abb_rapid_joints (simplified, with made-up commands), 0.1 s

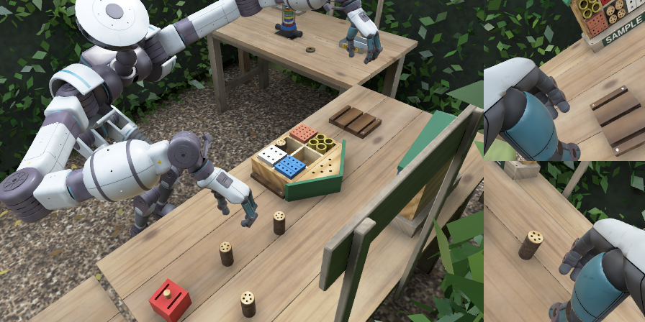R joints 130 61 -80 100 70 -73 40, 839 -339 123, 0 1 -100, 100 2 0, 47, tips 21 24 153, 30 92 155, 6 91 155. L joints 153 51 -106 62 107 -65 -9, 940 471 244, 1 0 -100, -95 30 0, 51, tips 21 -23 153, 30 -94 155, 6 -94 154. Torso joints 249. Camera 1230 -882 940, -40 62 -68, 87 49 -7
T_ROB_R: MoveAbsJ [130.0,60.9,-79.8,100.2,70.5,-72.5,39.7], v10, fine, tool0;
T_ROB_R: g_MoveTo 46.7;
T_ROB_R: Set_thumb [20.8,24.3,153.2];
T_ROB_R: Set_index [29.7,91.5,154.9];
T_ROB_R: Set_middle [6.1,91.3,154.5];
T_ROB_L: MoveAbsJ [153.5,51.1,-105.8,61.7,107.1,-64.7,-8.7], v10, fine, tool0;
T_ROB_L: g_MoveTo 50.6;
T_ROB_L: Set_thumb [21.2,-22.6,152.9];
T_ROB_L: Set_index [30.2,-93.6,154.8];
T_ROB_L: Set_middle [5.6,-93.5,154.4];
Set_torso [248.8];

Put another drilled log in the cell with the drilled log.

T_ROB_R: MoveAbsJ [130.0,63.5,-80.6,97.2,71.6,-70.7,35.9], v400, fine, tool0;
T_ROB_R: Set_thumb [20.9,24.5,153.2];
T_ROB_R: Set_index [29.7,91.6,154.9];
T_ROB_R: Set_middle [6.2,91.4,154.5];
T_ROB_L: MoveAbsJ [153.5,51.2,-105.8,61.8,107.1,-64.7,-8.7], v10, fine, tool0;
T_ROB_L: Set_thumb [21.3,-22.2,152.9];
T_ROB_L: Set_index [30.2,-93.6,154.7];
T_ROB_L: Set_middle [5.6,-93.6,154.3];
